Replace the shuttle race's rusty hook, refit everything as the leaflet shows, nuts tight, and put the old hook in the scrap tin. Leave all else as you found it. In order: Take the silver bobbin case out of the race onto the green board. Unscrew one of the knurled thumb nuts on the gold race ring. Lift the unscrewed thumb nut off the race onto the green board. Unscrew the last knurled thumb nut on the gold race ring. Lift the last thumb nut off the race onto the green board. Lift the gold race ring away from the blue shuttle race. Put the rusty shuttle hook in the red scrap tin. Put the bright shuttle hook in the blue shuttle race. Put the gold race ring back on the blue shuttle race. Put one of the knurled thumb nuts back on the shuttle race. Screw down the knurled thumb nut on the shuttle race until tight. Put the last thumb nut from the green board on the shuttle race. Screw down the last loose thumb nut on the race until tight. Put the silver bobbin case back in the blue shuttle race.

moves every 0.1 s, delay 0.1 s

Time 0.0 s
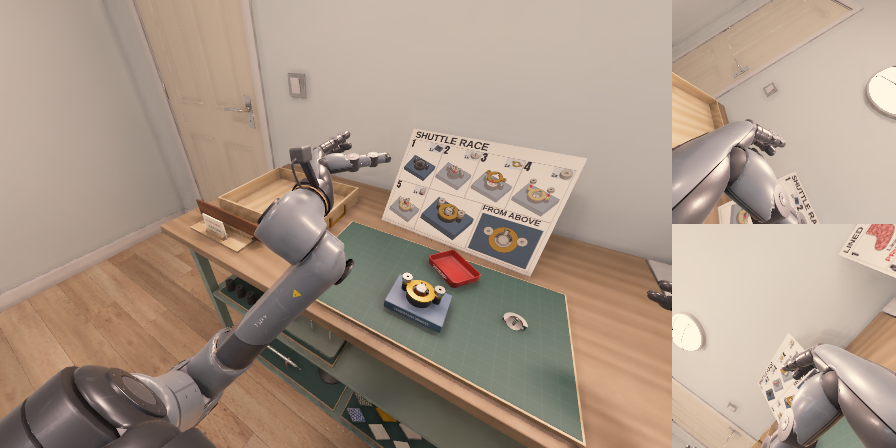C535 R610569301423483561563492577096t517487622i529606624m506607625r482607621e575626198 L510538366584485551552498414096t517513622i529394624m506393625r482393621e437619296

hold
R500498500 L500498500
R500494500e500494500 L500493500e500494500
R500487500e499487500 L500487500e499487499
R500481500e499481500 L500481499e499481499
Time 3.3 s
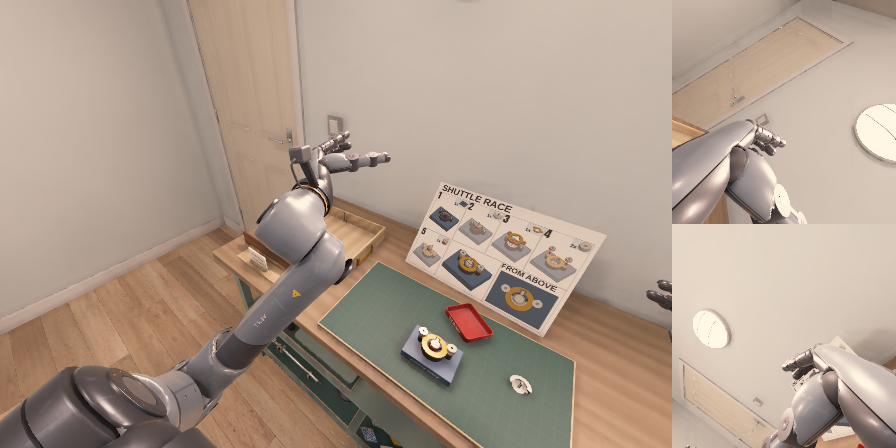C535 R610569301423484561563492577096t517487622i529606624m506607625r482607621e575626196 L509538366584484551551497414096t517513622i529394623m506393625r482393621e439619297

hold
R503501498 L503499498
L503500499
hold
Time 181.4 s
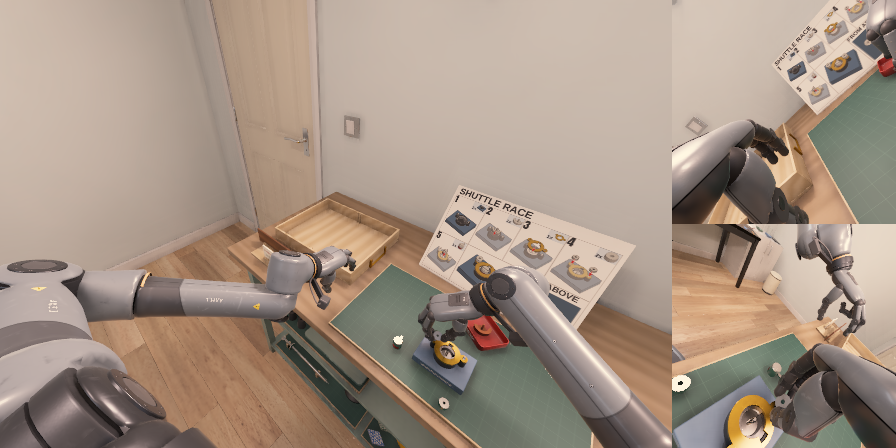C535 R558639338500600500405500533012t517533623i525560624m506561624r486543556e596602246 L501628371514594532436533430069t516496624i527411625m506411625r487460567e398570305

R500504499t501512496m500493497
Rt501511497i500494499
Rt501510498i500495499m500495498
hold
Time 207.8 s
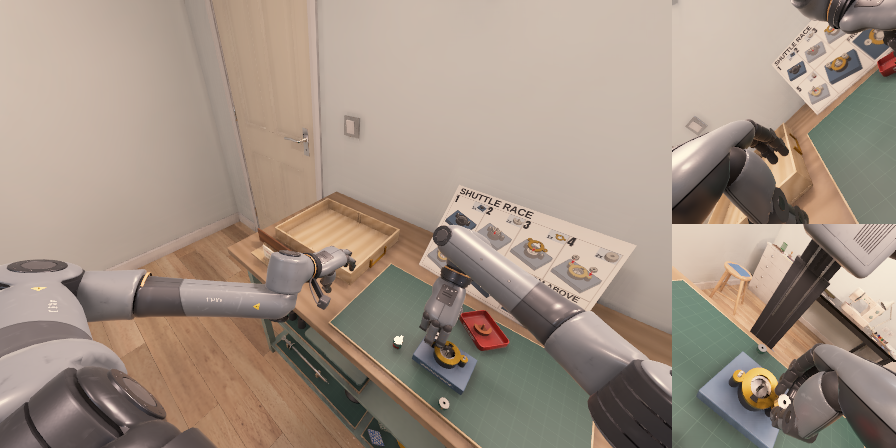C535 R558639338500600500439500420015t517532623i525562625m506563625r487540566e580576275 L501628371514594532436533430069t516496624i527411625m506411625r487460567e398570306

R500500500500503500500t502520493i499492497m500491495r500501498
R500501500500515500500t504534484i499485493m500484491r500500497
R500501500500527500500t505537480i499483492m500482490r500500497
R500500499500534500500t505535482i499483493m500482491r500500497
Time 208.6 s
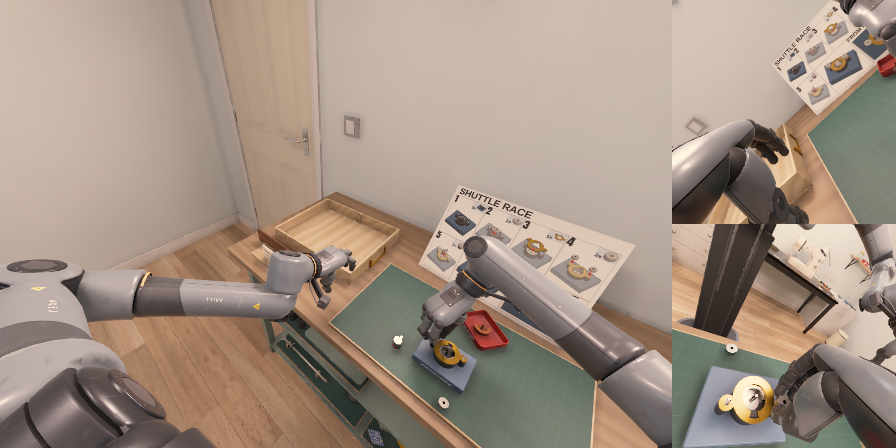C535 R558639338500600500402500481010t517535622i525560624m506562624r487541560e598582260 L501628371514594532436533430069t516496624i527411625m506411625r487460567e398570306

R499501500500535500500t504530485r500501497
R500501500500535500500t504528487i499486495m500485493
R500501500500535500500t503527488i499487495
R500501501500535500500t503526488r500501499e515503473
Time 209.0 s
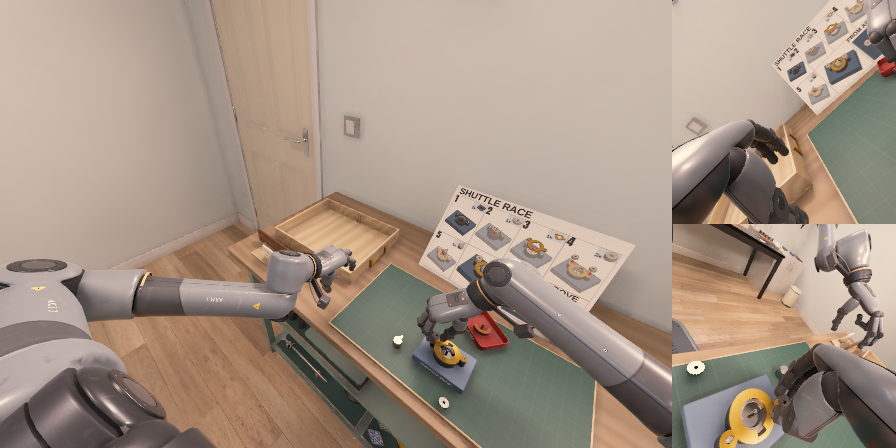C535 R558639338500600500406500533010t517535622i525561624m506562624r487542558e607586248 L501628371514594532436533430069t516496624i527411625m506411625r487460567e398570306

R500501501500535500500t503525489m500486494
R500501501500535500500i499488496r500501499
R500501501500535500500m500487494
R500501501500535500500t502525490
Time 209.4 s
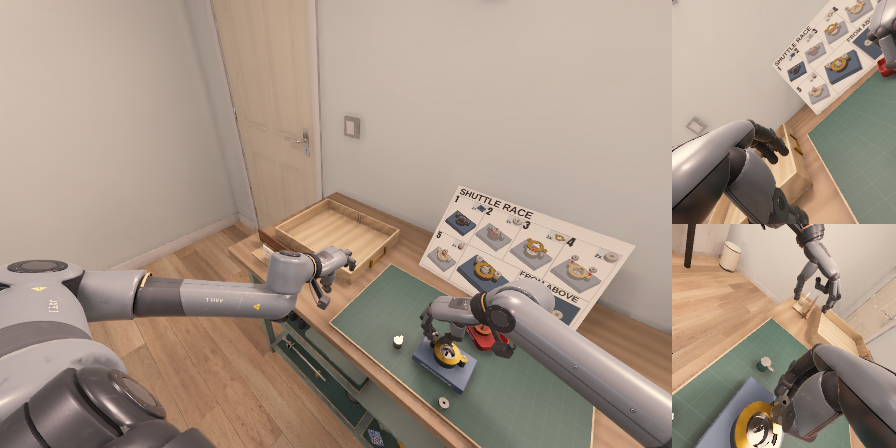C535 R558639338500600500435500576010t518535622i525561624m506562624r486543557e611589238 L501628371514594532436533430069t516496624i527411625m506411625r487460567e398570306

R499501501500535500500
R499501501500535500500
R500501501500535499500t502523490i499489496m500488495
R500502501499535499500t502523491i499490497
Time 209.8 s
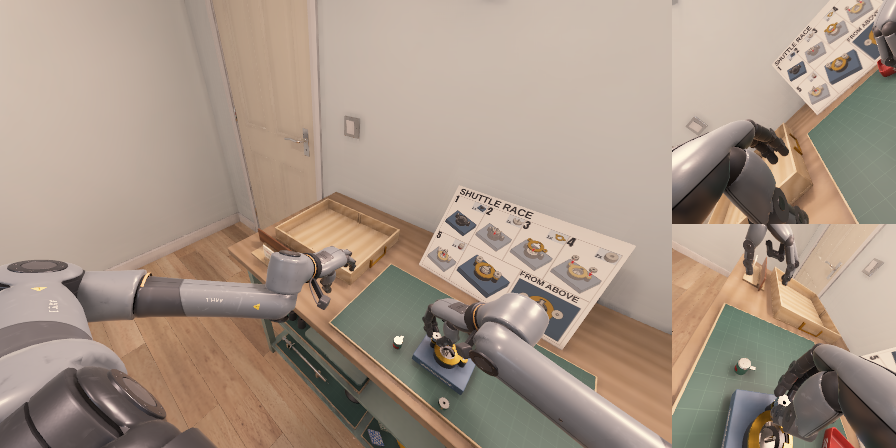C535 R558639338499600500475499597010t517535622i525560624m506562624r486543556e607597234 L501629371514594532436533430069t516496624i527411625m506411625r487460567e398570306

R500502501499535499500t502522491
R501502501499535499500
R501502501499535499500
R501502501499536499500t502521492i499491496m500489495e478513516
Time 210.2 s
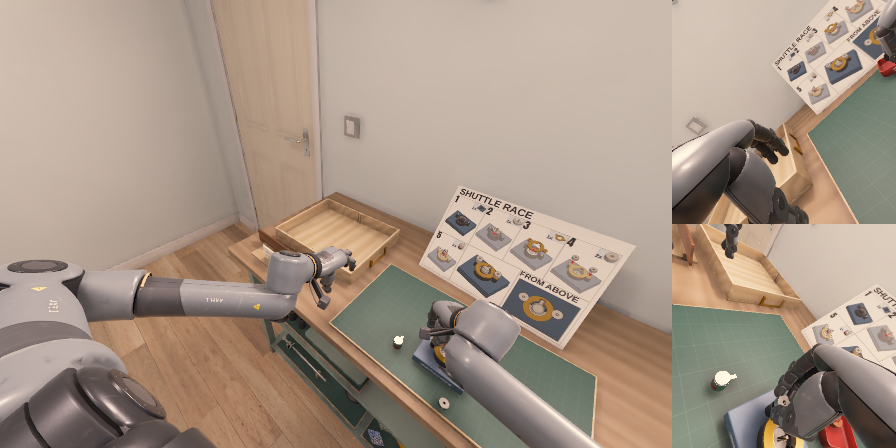C535 R558639338499600500527500596010t517534622i525560624m506562624r486543556e599605238 L501628371514594532436533430069t516496624i527411625m506411625r487460567e398570306

R502502501500536499500t502520492
R502501501500535499500
R502501501499533499500t501516495i500494498m500492497
R503501500499522499500t500505498i500498499m500497499 L501500500
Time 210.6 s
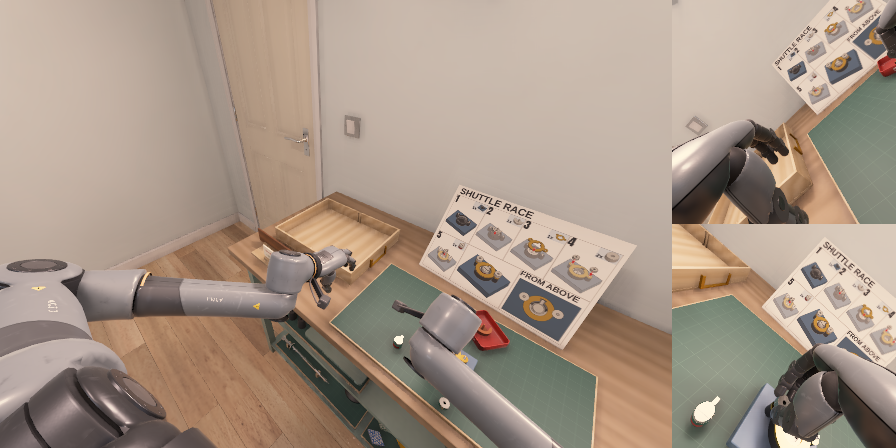C535 R558639338499600501575500566011t517534623i525560624m506562624r486543556e587609245 L501628371514594532436533430069t516496624i527411625m506411625r487460567e398570306

Rt500499500i500501500m500501500
R502501499499498500500i500502500m500502500
R502501499499491500500t500499500i500502500m500503500
R501501499500480500500i500502500m500503500e519494489
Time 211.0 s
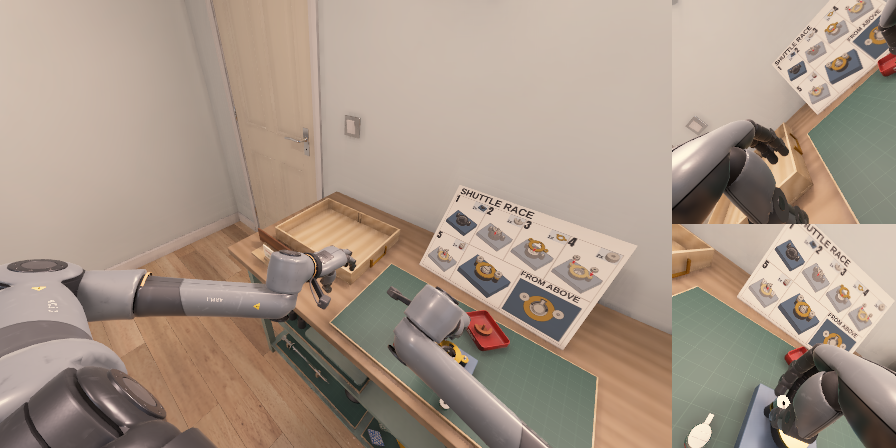C535 R558639338500600500577500564016t518531623i525562624m506564624r486543556e587609246 L501628371514594532436533430069t516496624i527411625m506411625r487460567e398570306

R500501499500470500500t499495500i501506501m500506501r500499502
R499500499500466501500t499493500i501507501m500505500r500499505 L500500500
R499500499500465501500t499492500m500504500r500498506
R499500499500464501500t500496500r500498506
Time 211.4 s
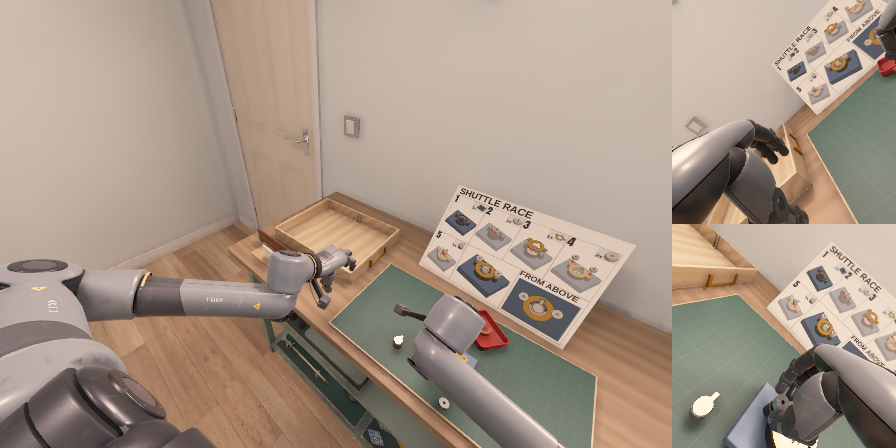C535 R558639338500600500541500591028t517524623i526569625m506569624r487541561e597606239 L501628371514594532436533430069t516496624i527411625m506411625r487460567e398570306

R499500499500464501500i500501500r500499505e525482486
R499499499500464501500r500500504
R500499499500465501500
R500499499501465502500
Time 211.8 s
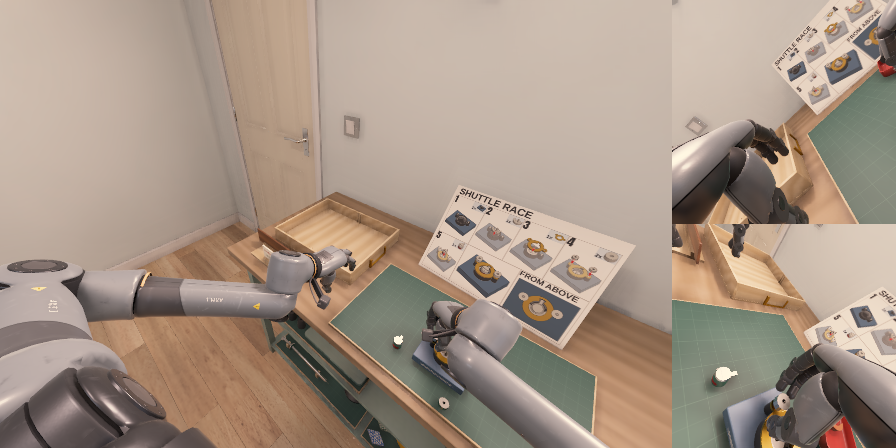C535 R558640338501600499490501600031t517523623i526570625m506570624r487540566e606598235 L501629371514594532436533430069t516496624i527411625m506411625r487460567e398570306

R500498499501465502500
R500498500501465501500
R501499500501465501500
R501499500500465501500
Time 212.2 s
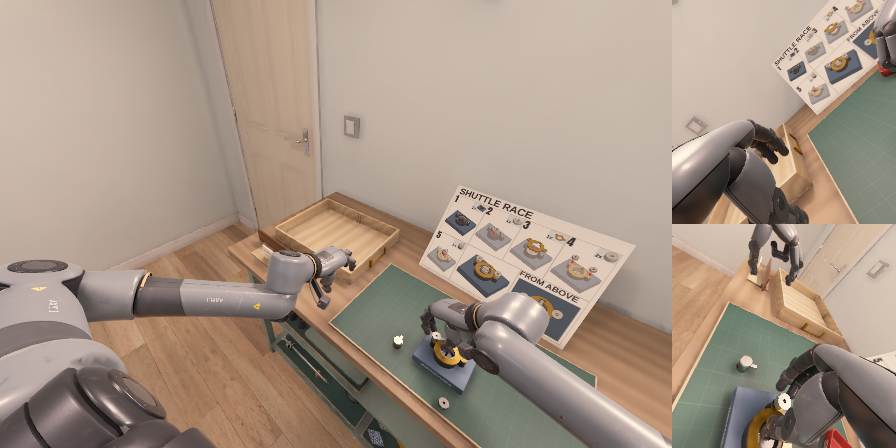C535 R558640338500600500448500585031t517523623i526570625m506570624r487540566e611589237 L501628371514594532436533430069t516496624i527411625m506411625r487460567e398570306

R500499500500465501500
R500499501500465501500
R499499501501465501500
R499498501501465501500
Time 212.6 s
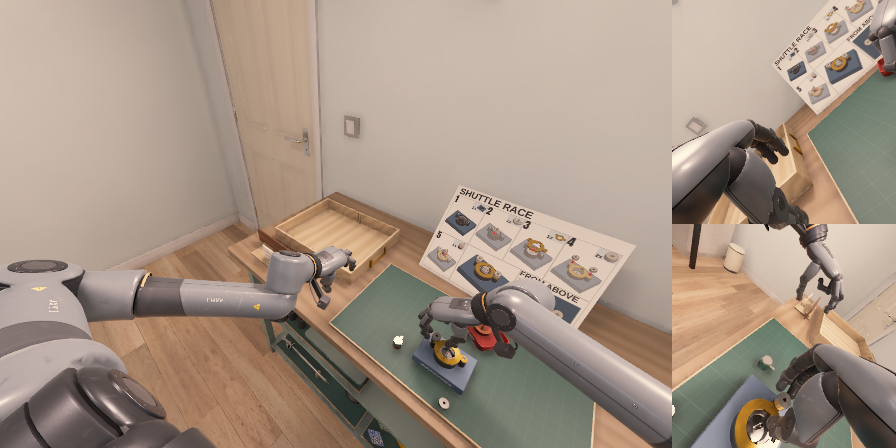C535 R558640338500600500410500543031t517523623i526570625m506570624r487540566e609584245 L501629371514594532436533430069t516496624i527411625m506411625r487460567e398570306

R500499500500465500500
R500499500500465500500
R500499501500466500500
R500499501500466500500
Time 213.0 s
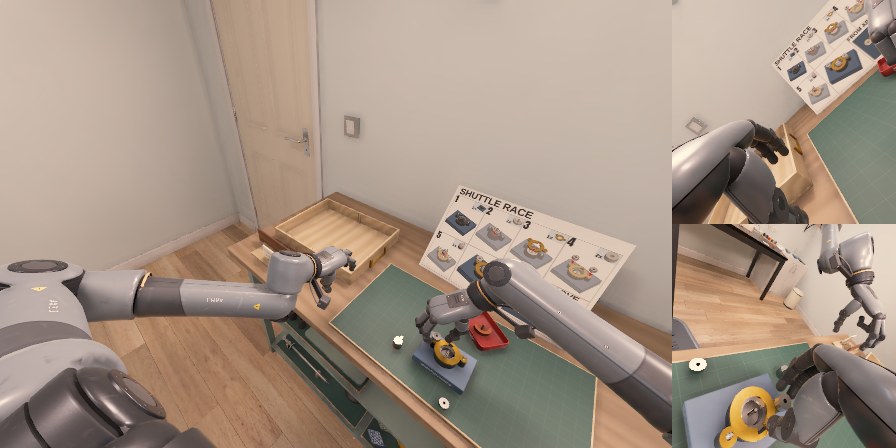C535 R558640338500600500400500499031t517523623i526570625m506570624r487540566e601582257 L501629371514594532436533430069t516496624i527411625m506411625r487460567e398570306

R500499501500466500500
R500499501500466499500
R500499501500466499500
R500500500500466499500
